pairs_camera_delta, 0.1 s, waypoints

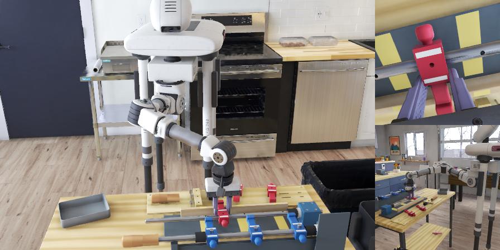R 117 290 1345, 2 90 43, -100 4 -6, 31. Base. Camera 1670, -2 -92 -39

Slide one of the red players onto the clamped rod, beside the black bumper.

position x=+50 y=-2 z=+2 rotation rx=-0.5 ry=-0.1 rz=+0.2 grip=-10 | base forward=+0 left=+0 turn_left=+0.1
